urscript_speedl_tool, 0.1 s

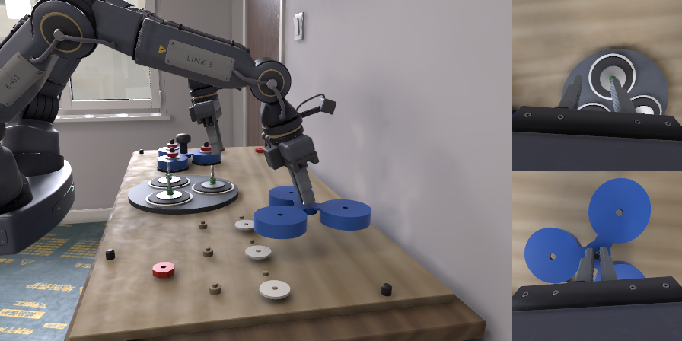R 93 252 736, 33 94 11, 32 0 -95, 9. L -97 232 1053, 21 98 -1, -5 0 -100, 43. Base. Camera 358, 0 27 96, 100 0 0

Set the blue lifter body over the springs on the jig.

speedl(in_tool([-0.077, -0.212, -0.076, 0.06, -0.01, -0.22]), a=5) # right
rq_move(255) # right
speedl(in_tool([0.049, -0.223, 0.022, 0.04, 0.02, -0.20]), a=5) # left
rq_move(133) # left
set_base([0.000, 0.000, 0.00])
